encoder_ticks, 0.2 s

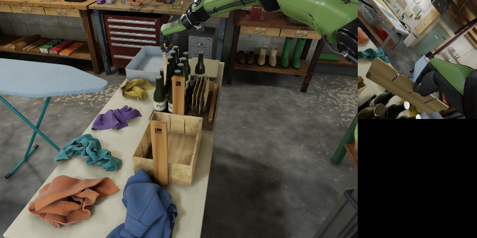R joints -42 99 47 30 95, 429 -757 367, 20 -22 -95, 97 -9 23, 0, tips 15 42 124, 17 54 125, 6 45 63, -10 43 56. Torso joints 893. Base. Camera 516 248 773, -11 -78 -61, -99 14 1
1569,3170,2580,2386,3132,0,15,42,124,17,54,125,6,45,63,-10,43,56,893,0,0,2048

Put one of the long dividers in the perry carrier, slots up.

1577,3186,2677,2318,3120,0,20,67,112,21,29,112,6,45,62,-10,43,56,894,0,0,2048
